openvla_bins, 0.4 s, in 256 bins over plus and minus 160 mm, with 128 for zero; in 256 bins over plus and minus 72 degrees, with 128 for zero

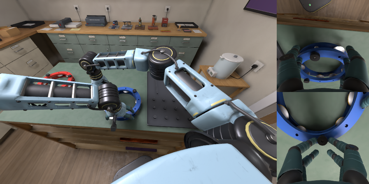R -210 11 571, 0 65 76, -46 67 -58, 27, tips 18 -22 131, 19 22 131, -19 19 130, -19 -19 130. L -96 121 488, 0 48 88, -100 1 -1, 112, tips 19 66 131, 19 -66 131, -19 -66 131, -19 66 131. Base. Head -26 49. Camera 495, 0 -65 -76

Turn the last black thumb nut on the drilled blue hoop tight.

131 137 120 128 71 62 64 128 127 128 128 128 128 128 129 128 128 127 128 128 128 128 128 128 128 255 128 128 128 128 128 128 128 128 128 128 128 128 128 128 128 128 128
